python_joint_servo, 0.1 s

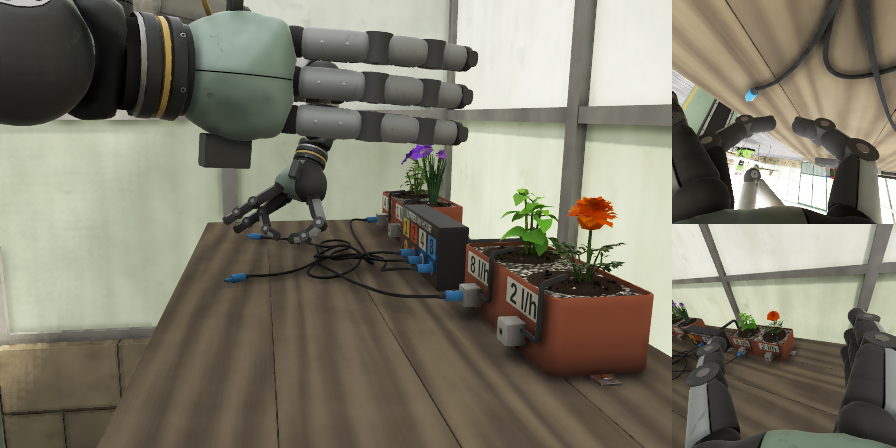R joints -23 13 50 142 -63 1 144, 447 -302 1115, 89 44 -7, 44 -90 -5, 126, tips 0 -75 145, 23 74 147, 0 74 147, -23 74 147. L joints 92 63 -118 113 -58 22 -64, 360 239 885, -31 -43 -85, 91 -41 -12, 15, tips 0 17 129, 23 -103 129, 0 -15 131, -23 -103 129. Torso joints 773. Base. Camera 387 -726 1099, 7 98 -19, 100 -7 0
right.servo_j([-0.396, 0.230, 0.871, 2.481, -1.092, 0.016, 2.514])
right.gripper.move(0.126)
right.move_thumb(0.000, -0.075, 0.145)
right.move_index(0.023, 0.074, 0.147)
right.move_middle(0.000, 0.074, 0.147)
right.move_ring(-0.023, 0.074, 0.147)
left.servo_j([1.614, 1.103, -2.066, 1.975, -1.019, 0.387, -1.113])
left.gripper.move(0.015)
left.move_thumb(0.000, 0.017, 0.129)
left.move_index(0.023, -0.103, 0.129)
left.move_middle(0.000, -0.015, 0.131)
left.move_ring(-0.023, -0.103, 0.129)
torso.move(0.773)
base.move(0.000, 0.000, 0.000)

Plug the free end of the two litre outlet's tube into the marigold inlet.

left.servo_j([1.599, 1.014, -2.096, 1.957, -1.074, 0.440, -1.335])
left.move_index(0.023, -0.104, 0.128)
left.move_middle(0.000, -0.016, 0.131)
